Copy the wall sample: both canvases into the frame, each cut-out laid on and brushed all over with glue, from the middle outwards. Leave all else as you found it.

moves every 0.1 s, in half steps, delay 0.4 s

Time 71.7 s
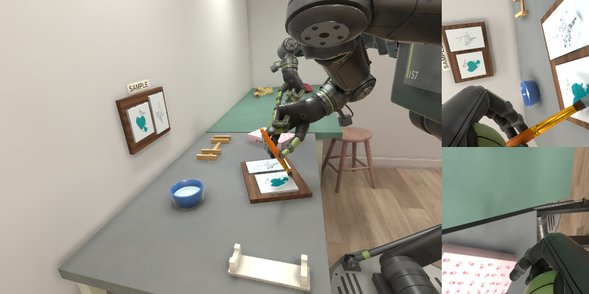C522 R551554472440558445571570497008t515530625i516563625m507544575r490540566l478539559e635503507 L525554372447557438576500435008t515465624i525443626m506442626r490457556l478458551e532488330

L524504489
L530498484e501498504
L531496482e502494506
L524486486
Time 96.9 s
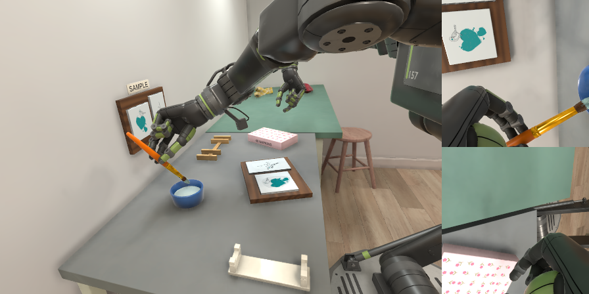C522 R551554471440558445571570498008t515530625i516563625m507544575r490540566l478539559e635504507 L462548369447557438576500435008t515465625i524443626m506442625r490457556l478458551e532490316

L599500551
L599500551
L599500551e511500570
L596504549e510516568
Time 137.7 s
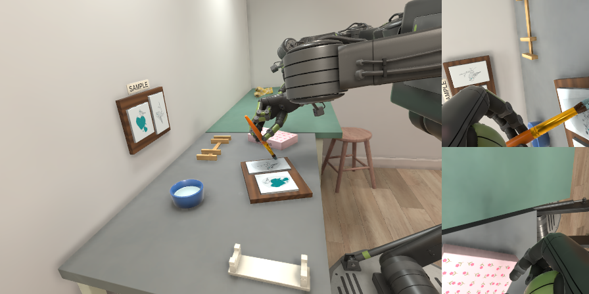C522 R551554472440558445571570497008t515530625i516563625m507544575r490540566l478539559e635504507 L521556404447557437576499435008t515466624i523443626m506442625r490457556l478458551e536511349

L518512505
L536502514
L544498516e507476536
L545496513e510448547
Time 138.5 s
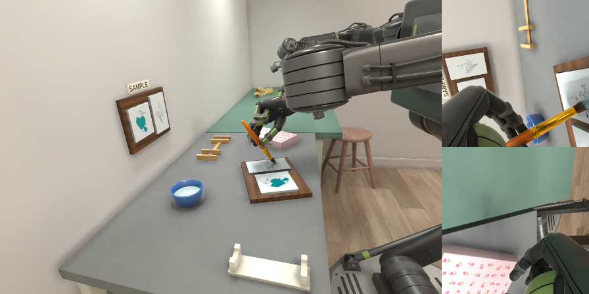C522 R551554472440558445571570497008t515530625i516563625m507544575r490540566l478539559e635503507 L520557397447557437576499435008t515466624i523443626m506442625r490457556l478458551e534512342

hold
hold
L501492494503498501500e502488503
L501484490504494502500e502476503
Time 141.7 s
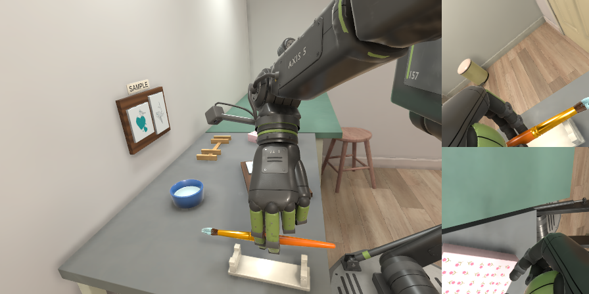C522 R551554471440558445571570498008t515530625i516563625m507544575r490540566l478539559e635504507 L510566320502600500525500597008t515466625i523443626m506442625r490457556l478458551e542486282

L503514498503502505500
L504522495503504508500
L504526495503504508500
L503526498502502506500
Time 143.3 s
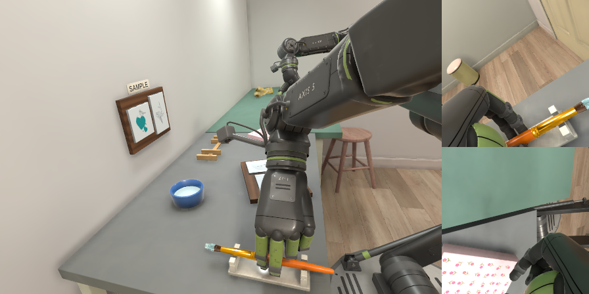C522 R551554471440558445571570498008t515530625i516563625m507544575r490540566l478539559e635504507 L510575320495600502528500596008t515466625i523443626m506442625r490457556l478458551e542493280

Lt500507499i500490500m500492500r500500504l501503503
Lt500504499i500493500r500501505l500501504
Li500498500r500503505l500501503
L502492499t500499500m501500500r500503504l501501505
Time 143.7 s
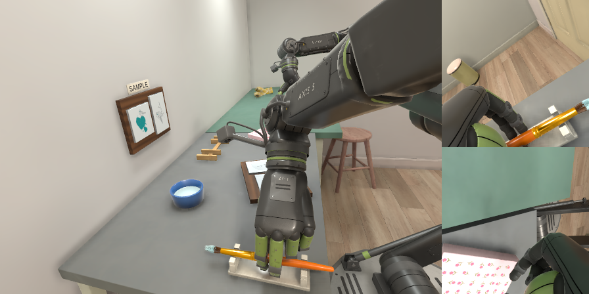C522 R551554471440558445571570498008t515530625i516563625m507544575r490540566l478539559e635504507 L510575320495600502528500596013t515469625i523441626m506440625r490457556l478458551e542493280

L502482499r500502503
L501462497r500500502l501500504
L501442497r500500502l500500502
L500426500
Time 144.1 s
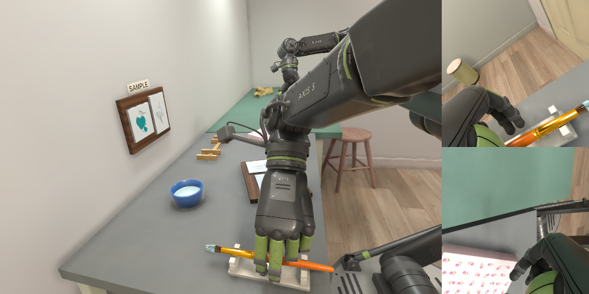C522 R551554471440558445571570498008t515530625i516563625m507544575r490540566l478539559e635504507 L510575320495600502528500596027t515475624i523432625m506432625r490459561l478460555e542493280

L502424499r500500501
L502434499e514466493
L501454497500498500500e511472495
L499472498
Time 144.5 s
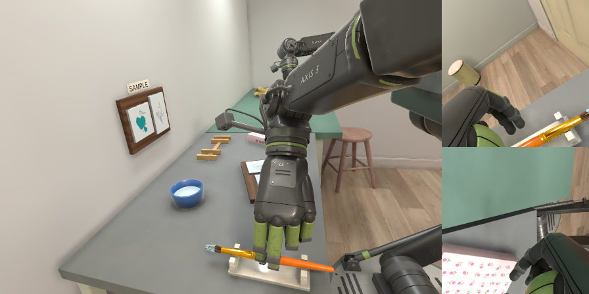C522 R551554471440558445571570498008t515530625i516563625m507544575r490540566l478539559e635504507 L510568320494600502528500596027t515474624i523433625m507433625r490460565l479461559e544490278

hold
hold
L502500499
hold
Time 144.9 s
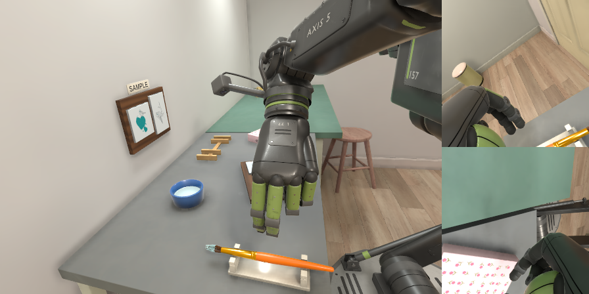C522 R551554471440558445571570497008t515530625i516563625m507544575r490540566l478539559e635504507 L510554320494600502528500596026t515474624i523433625m507433625r490460566l479461560e547483276

hold
hold
hold
hold
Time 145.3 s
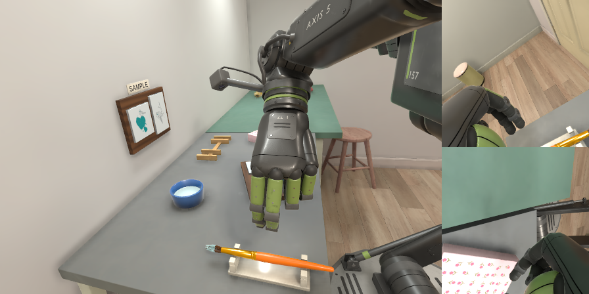C522 R551554471440558445571570498008t515530625i516563625m507544575r490540566l478539559e635504507 L510553320494600501527500596026t515474624i523433625m507433625r490460566l479461560e547483277

hold
hold
hold
hold
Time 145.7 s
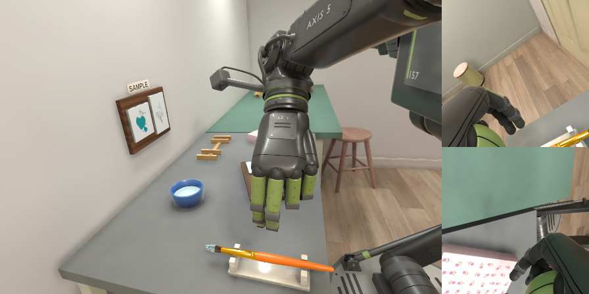C522 R551554471440558445571570498008t515530625i516563625m507544575r490540566l478539559e635504507 L510553320494600501527500596026t515474624i523433625m507433625r490460566l479461560e547483277

hold
hold
hold
hold
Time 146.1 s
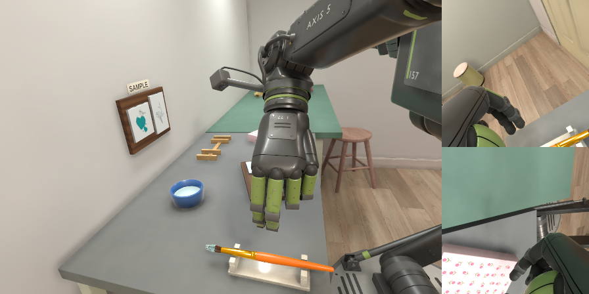C522 R551554471440558445571570498008t515530625i516563625m507544575r490540566l478539559e635504507 L510553320494600501527500596026t515474624i523433625m507433625r490460566l479461560e547483277

hold
hold
hold
hold
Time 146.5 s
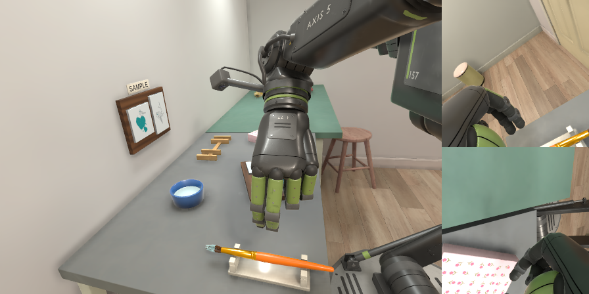C522 R551554471440558445571570498008t515530625i516563625m507544575r490540566l478539559e635504507 L510553320494600501527500596026t515474624i523433625m507433625r490460566l479461560e547483277

hold
hold
hold
hold
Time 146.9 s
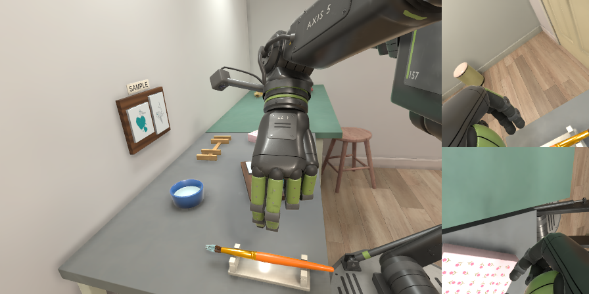C522 R551554471440558445571570498008t515530625i516563625m507544575r490540566l478539559e635504507 L510553320494600501527500596026t515474624i523433625m507433625r490460566l479461560e547483277

done
